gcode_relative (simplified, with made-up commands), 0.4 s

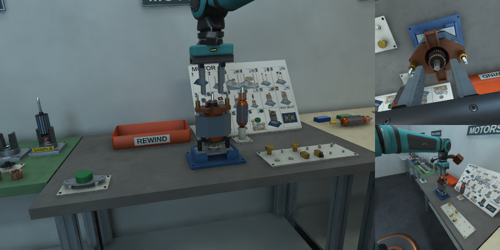R 691 1 212, 0 0 -100, 32 95 0, 39. Base. Camera 110 379 313, 86 -43 -28, -47 -88 -6

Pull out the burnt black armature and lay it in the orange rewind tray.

G91 G1 X-0.1 Y0.4 Z-25.6
